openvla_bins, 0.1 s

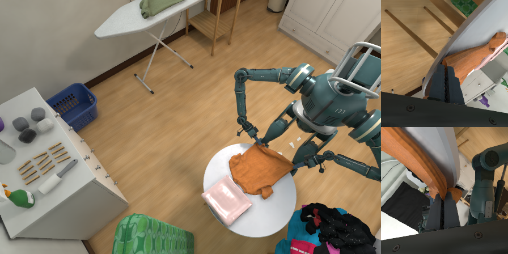R 482 112 1529, 61 79 8, 16 -22 96, 2. L 692 263 1454, -79 41 45, -44 14 -89, 3. Base. Camera 2134, 2 -47 -88

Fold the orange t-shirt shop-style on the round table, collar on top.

126 131 127 128 128 128 0 126 130 127 128 128 128 12 125 127 128
